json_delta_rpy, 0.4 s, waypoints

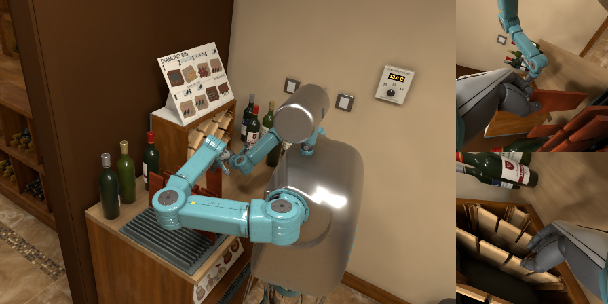R 496 -440 160, 95 -27 18, -3 -63 -78, 27, tips 15 26 125, 21 67 126, 4 68 125. L 384 -113 276, 37 -13 -92, 17 98 -7, 4, tips 15 -36 124, 21 -55 125, 4 -55 126. Base. Camera -20 944 1053, 27 -81 -52, -92 -37 10

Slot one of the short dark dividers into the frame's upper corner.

{"right": {"position": {"x": 4.0, "y": 28.0, "z": -16.8}, "rotation": {"roll": 25.0, "pitch": -6.9, "yaw": -4.9}, "thumb": {"thumb_x": 0.2, "thumb_y": 0.4, "thumb_z": 0.0}, "index": {"index_x": 0.0, "index_y": -0.4, "index_z": 0.0}, "middle": {"middle_x": 0.0, "middle_y": -0.4, "middle_z": 0.0}}, "left": {"position": {"x": 39.9, "y": 3.4, "z": 56.8}, "rotation": {"roll": -22.2, "pitch": 11.2, "yaw": -1.2}, "grip": 0.00, "thumb": {"thumb_x": 2.0, "thumb_y": -20.3, "thumb_z": -7.8}, "index": {"index_x": -1.0, "index_y": 11.9, "index_z": -5.1}, "middle": {"middle_x": 0.5, "middle_y": 7.1, "middle_z": -3.1}}, "base": {"forward": 0.1, "left": 0.0, "turn_left": 0.0}}
